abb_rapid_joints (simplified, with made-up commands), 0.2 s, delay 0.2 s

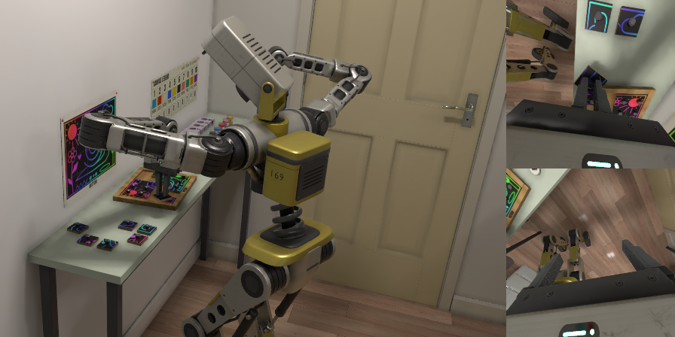R joints -3 107 34 131 -57 100 -131, 269 -300 257, 0 0 -100, 0 -100 0, 110. L joints 106 48 -110 133 -88 77 12, 311 157 87, 0 1 -100, 94 33 0, 11. Torso joints 354. Base. Camera -942 1292 904, 57 -72 -39, -76 -65 9
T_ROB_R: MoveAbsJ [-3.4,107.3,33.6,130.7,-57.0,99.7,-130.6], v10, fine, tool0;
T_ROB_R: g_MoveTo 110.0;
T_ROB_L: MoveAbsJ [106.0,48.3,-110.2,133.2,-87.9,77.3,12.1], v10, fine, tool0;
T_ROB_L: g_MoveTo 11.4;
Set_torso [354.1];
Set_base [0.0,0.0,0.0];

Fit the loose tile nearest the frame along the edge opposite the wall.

T_ROB_R: MoveAbsJ [-3.3,107.5,33.7,130.5,-56.8,99.8,-130.7], v10, fine, tool0;
T_ROB_L: MoveAbsJ [105.1,41.2,-108.8,127.3,-86.4,76.2,-26.5], v150, fine, tool0;
T_ROB_L: g_MoveTo 0.4;
Set_torso [353.0];
